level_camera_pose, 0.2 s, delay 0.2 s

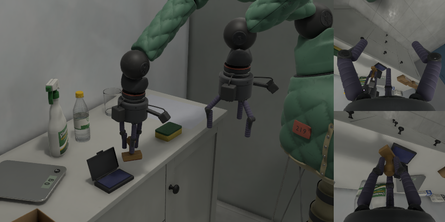R -93 607 1068, -6 100 0, 26 2 -97, 24. L 175 500 980, 0 100 0, 54 0 -84, 102. Camera 708, 1 42 91, 100 -2 0
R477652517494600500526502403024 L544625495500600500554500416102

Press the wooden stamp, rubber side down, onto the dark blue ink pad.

R470651511494600497557501418000
